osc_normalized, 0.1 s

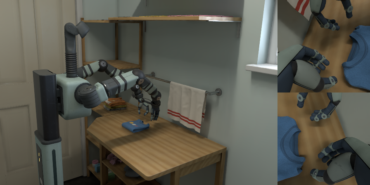R 605 -60 68, -25 -2 -97, 77 60 -21, 26, tips 12 20 104, 18 58 105, 3 59 105, -11 59 102. L 605 64 73, -27 1 -96, -78 59 22, 26, tips 12 -20 104, 18 -59 105, 3 -59 105, -11 -59 102. Base. Camera -489 -1493 726, 54 80 -25, 83 -56 1

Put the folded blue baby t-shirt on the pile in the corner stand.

[-0.010, -0.008, 0.024, 0.006, -0.060, 0.065, 0.31, 0.000, 0.000, 0.000, 0.000, 0.000, 0.000, 0.000, 0.000, 0.000, 0.000, 0.000, 0.000, -0.007, 0.004, 0.024, -0.014, -0.051, -0.053, 0.31, 0.000, 0.000, 0.000, 0.000, 0.000, 0.000, 0.000, 0.000, 0.000, 0.000, 0.000, 0.000, 0.000, 0.000, 0.000]
